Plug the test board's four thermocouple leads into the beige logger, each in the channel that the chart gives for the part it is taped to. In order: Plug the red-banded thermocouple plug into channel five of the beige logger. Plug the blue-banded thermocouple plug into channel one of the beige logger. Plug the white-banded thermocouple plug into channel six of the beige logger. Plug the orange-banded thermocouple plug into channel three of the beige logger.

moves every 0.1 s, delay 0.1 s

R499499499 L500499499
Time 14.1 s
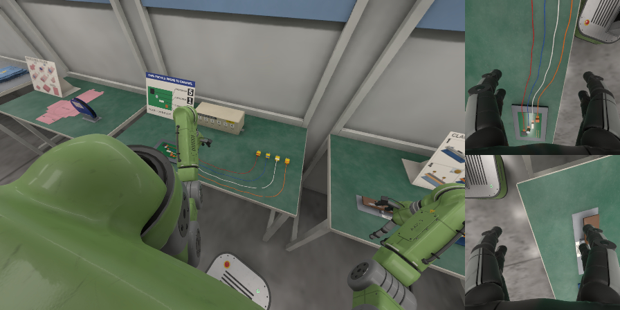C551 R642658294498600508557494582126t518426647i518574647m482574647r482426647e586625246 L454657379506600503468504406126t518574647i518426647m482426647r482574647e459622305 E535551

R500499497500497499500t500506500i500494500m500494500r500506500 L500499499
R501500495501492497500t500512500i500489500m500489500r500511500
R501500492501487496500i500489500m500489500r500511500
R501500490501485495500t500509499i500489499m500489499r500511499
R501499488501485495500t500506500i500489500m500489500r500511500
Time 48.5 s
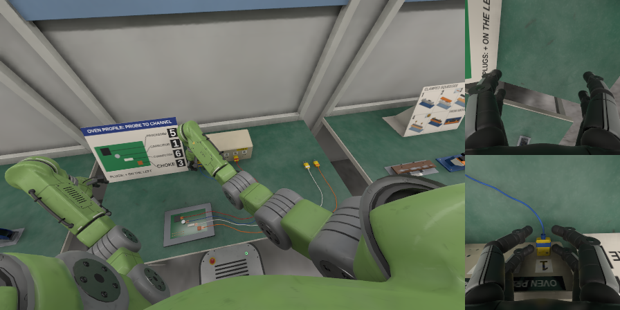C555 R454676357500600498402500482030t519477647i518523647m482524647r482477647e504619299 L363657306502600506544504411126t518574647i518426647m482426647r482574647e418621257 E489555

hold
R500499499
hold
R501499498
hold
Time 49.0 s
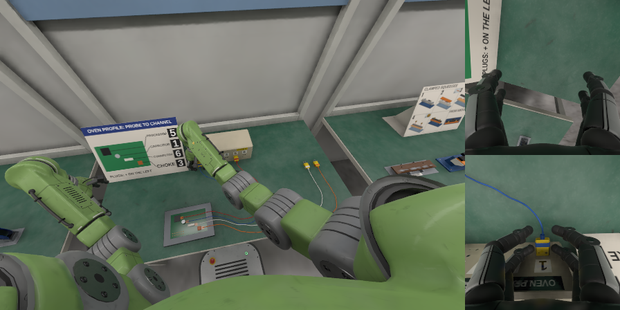C555 R454676357500600498402500482029t519478647i518523647m482522647r482477646e504619300 L362657306502600506544504411126t518574647i518426647m482426647r482574647e418621257 E489555

hold
R502488496
R504477492501500501500t500497500i500502500m500502500r500498500
R511468487505500504500t500495500i500504500m500504500r500496500
R520466483509500508500
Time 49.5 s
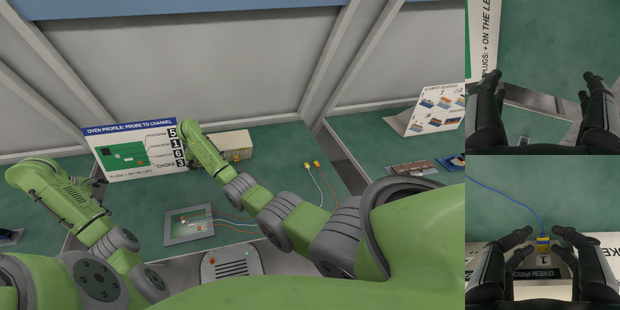C555 R455670355499600499402499482031t519477647i518523647m482523647r482477646e505620298 L363657306502600506544504411126t518574647i518426647m482426647r482574647e418621257 E489555

R537475486512500509500i500503500
R551487491513500508500
R558496496513500507500
R559500499513500506500
R558502500513500503500
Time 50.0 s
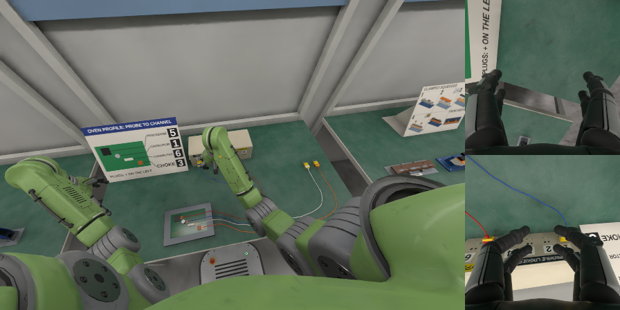C555 R476661351483596522403487480038t519473647i518527647m482526647r482473646e523634283 L362656306502600506544504411126t518574647i518426647m482426647r482574647e418621258 E489555

R558503500512501501500
R557502500508501498500
R557502500505502495500
R557501501503502494500
R557502501501501493500
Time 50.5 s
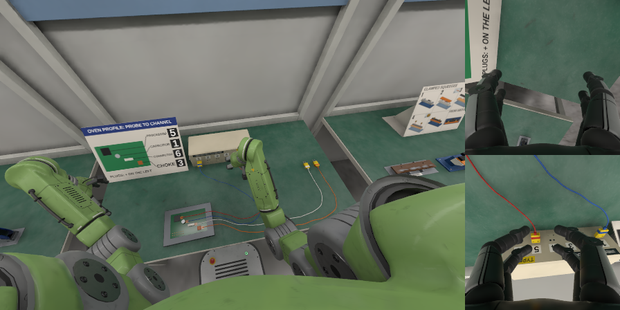C555 R505662352485592537402492480038t519473647i518527647m482526647r482473646e538641267 L362656306502600506544504411126t518574647i518426647m482426647r482574647e418621258 E489555

R557502501501501493500
R557502502501502493500
R557502501501502493500
R557502501501502493500
R557502501501502492500
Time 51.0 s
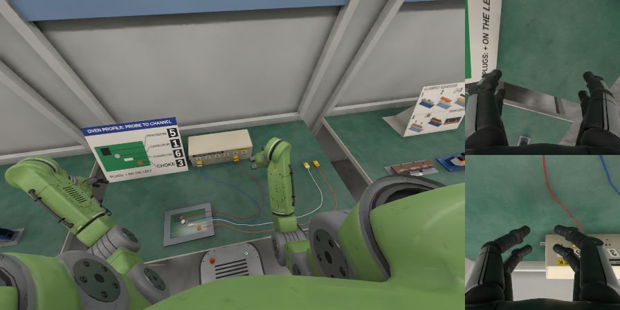C555 R534663353495592539402503482038t519473647i518527647m482526647r482473646e543642261 L362656306502600506544504411126t518574647i518426647m482426647r482574647e418621258 E489555

R557502501500501492500
R557503501500501493500
R557503501500502493500
R557503501499502493500
R557502502499502493500
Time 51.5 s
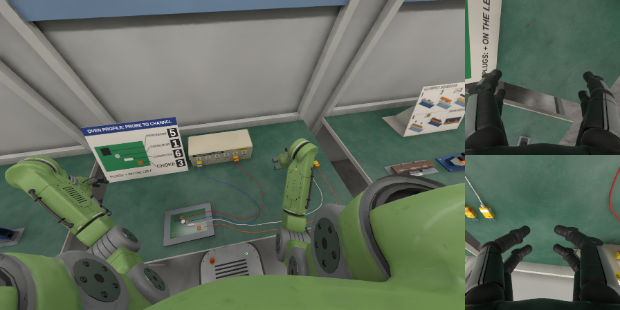C555 R564664354507592539402514484038t519473647i518527647m482526647r482473646e545642261 L362656306502600506544504411126t518574647i518426647m482426647r482574647e418621258 E489555

R557503502499502493500
R556505501499501493500
R555507502498501494500
R553510503497501495500
R543515506493501499500
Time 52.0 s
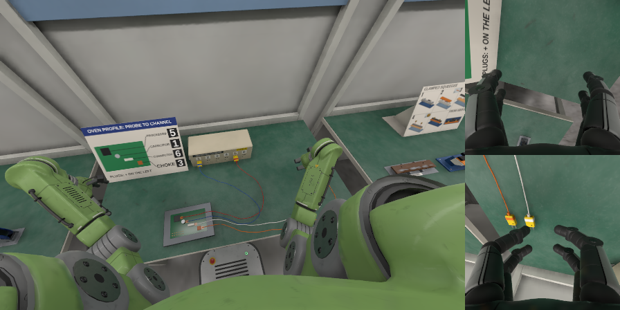C555 R592667355517592536404523485038t519473647i518527647m482526647r482473646e550641268 L362656306502600506544504411126t518574647i518426647m482426647r482574647e417621258 E489555

R532520508489501503500
R518520509487500505500
R508517508488500506500
R502509505493500504500
hold
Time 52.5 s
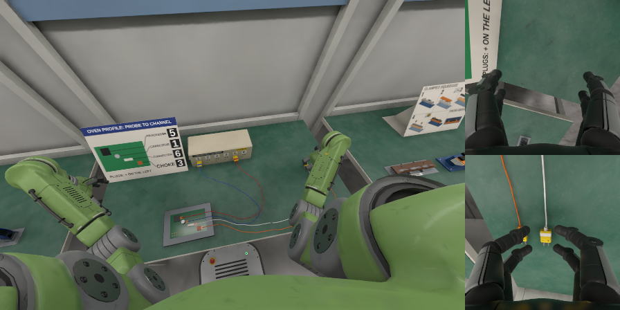C555 R604677358510598518403513482038t519473647i518527647m482526647r482473646e559636281 L362656306502600506544504411126t518574647i518426647m482426647r482574647e417621258 E489555

hold
R500499498500500500500
hold
hold
hold
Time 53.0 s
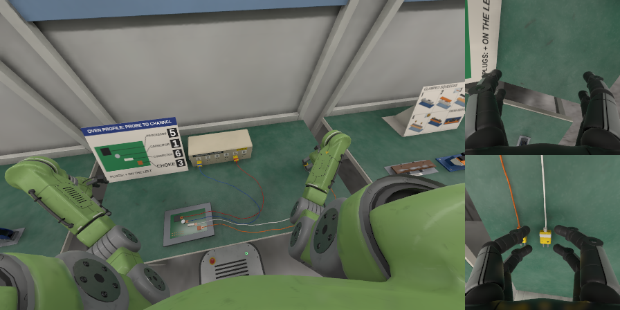C555 R604677359509598517403513481038t519473647i518527647m482526647r482473646e561635283 L362656306502600506544504411126t518574647i518426647m482426647r482574647e417621258 E489555

hold
R499499500
hold
hold
hold
R500505502497500502500
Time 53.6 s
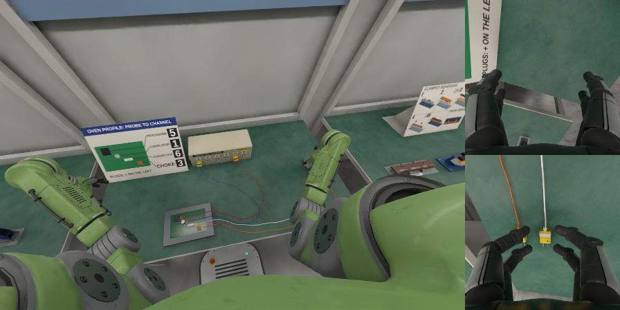C555 R604677359510598517403513481038t519473647i518527647m482526647r482473646e561635283 L362656306502600506544504411126t518574647i518426647m482426647r482574647e417621258 E489555

R500511504494500503500
R500513504492500504500
R500513502492500505500
R500511501492500505500
R500509500493500504500t500503500i500497500m500496500r500503500
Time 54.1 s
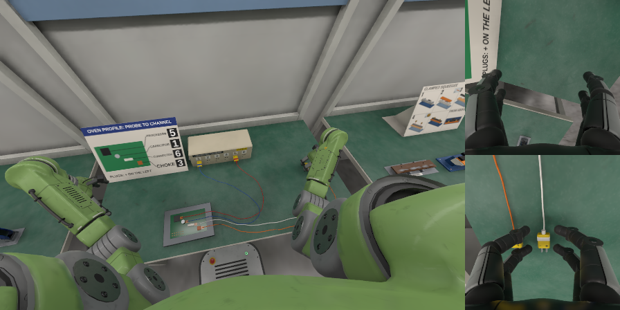C555 R603682360504600507402505481038t519473647i518527647m482526647r482473646e564632289 L362656306502600506544504411126t518574647i518426647m482426647r482574647e417621258 E489555

R500506500496500502500t500506500i500495500m500494500r500505500
R500504499i500495500
R500502499t500506500i500495500m500494500r500505500
Rt500506500i500495500m500494500r500505500
R500500499t500505500i500495500m500494500r500505500
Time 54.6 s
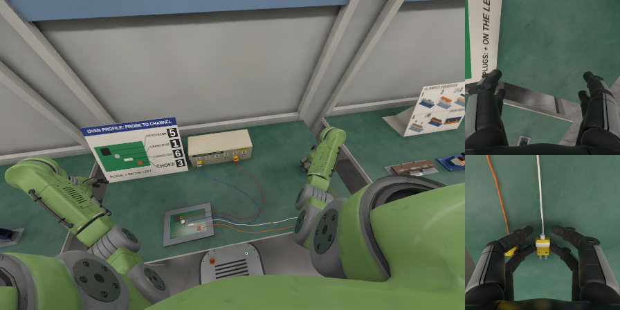C555 R603686360500600500402500480027t519479647i518522647m482521647r482478646e566630293 L362656306502600506544504411126t518574647i518426647m482426647r482574647e417621258 E489555

R500500499t500505500i500495500m500497500r500505500
R500501499t500505500i500495500m500499499r500499500
Rt500505500i500495500r500499500
R500501499t500505500i500495500
R500501499t500505500i500495500
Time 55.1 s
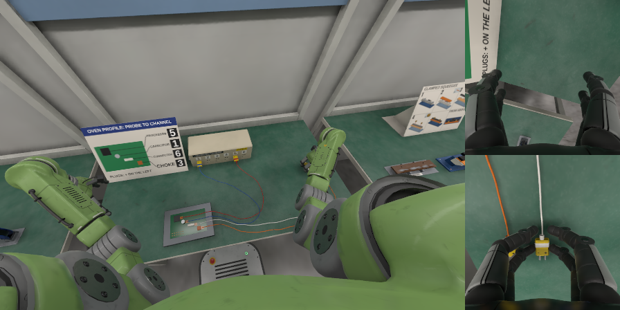C555 R603687360500600500402500480012t519487647i518515647m482518647r482479647e566630293 L362656306502600506544504411126t518574647i518426647m482426647r482574647e417621258 E489555

R500501499t500505500i500495500
R500501499t500505500i500495500
Rt500505500i500495500
Rt500506500i500495500
Rt500506500i500494500
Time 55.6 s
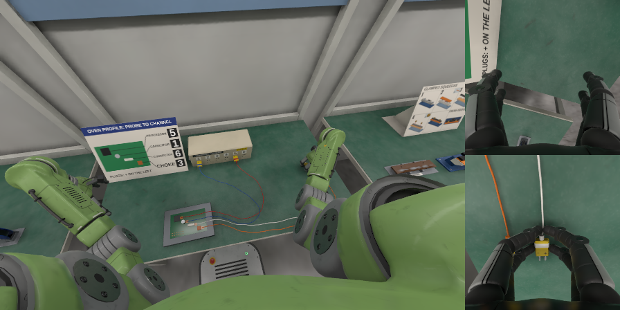C555 R603687360500600500402500480000t519494647i518509647m482518647r482479647e566630293 L362656306502600506544504411126t518574647i518426647m482426647r482574647e418621258 E489555

Rt500505499i500493499
Ri500492499
Rt500510495i500488494m500491497r500511497
Rt500521488i500472483m500474488r500527488
Rt500531479i500460469m500461477r500540477
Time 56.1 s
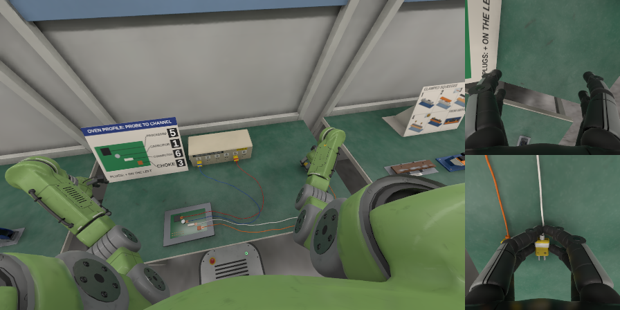C555 R603686361500600500402500480000t519496648i518507648m482518646r482479647e566630293 L362657306502600506544504411126t518574647i518426647m482426647r482574647e418621258 E489555

Rt500532477i500457466m500458474r500542474
hold
hold
Ri500457467
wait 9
R500490498
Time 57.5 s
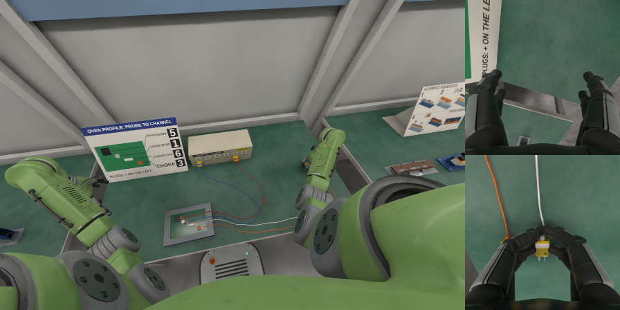C555 R603687360500600500402500480000t519498647i518507647m482516646r482482646e566630293 L362656306502600506544504411126t518574647i518426647m482426647r482574647e418621258 E489555

R500479496501500500500
R496466494506500497500
R488460490510500494500
R472462490513500494500
R457470492513500495500
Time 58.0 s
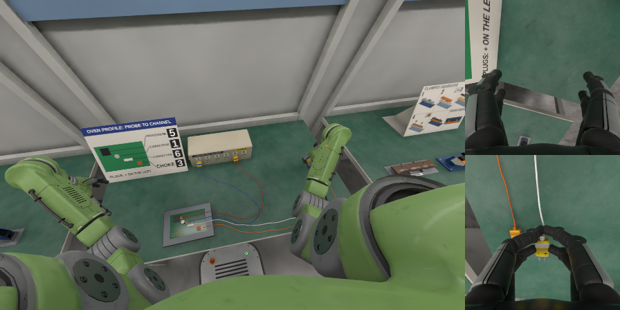C555 R600673358506599510402508481000t519498647i518507647m482516646r482482646e562632288 L362656306502600506544504411126t518574647i518426647m482426647r482574647e417621257 E489555

R447482495514499496500
R443490497514499498500
R442496498511499501500
R443498498508499503500
R444499498502499505500
